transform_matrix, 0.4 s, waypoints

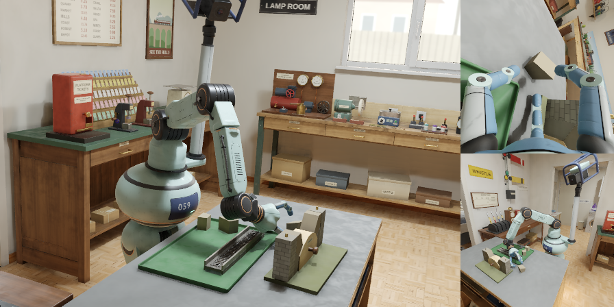R 520 37 43, 11 90 -42, 88 11 46, 65, tips 0 -40 146, 35 21 147, -36 20 147. Base. Camera 1341 -1247 615, -63 75 -22, 76 65 6
matrix: -0.461 0.880 0.112 0.520 0.423 0.107 0.900 0.037 0.780 0.462 -0.421 0.043; gripper: 0.065; thumb: 0.000 -0.040 0.146; index: 0.035 0.021 0.147; middle: -0.036 0.020 0.147
base: 0.000 0.000 0.000

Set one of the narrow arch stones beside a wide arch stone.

matrix: -0.454 0.884 0.109 0.523 0.423 0.107 0.900 0.065 0.784 0.455 -0.423 0.033; gripper: 0.063; thumb: 0.000 -0.038 0.146; index: 0.033 0.019 0.146; middle: -0.033 0.018 0.147
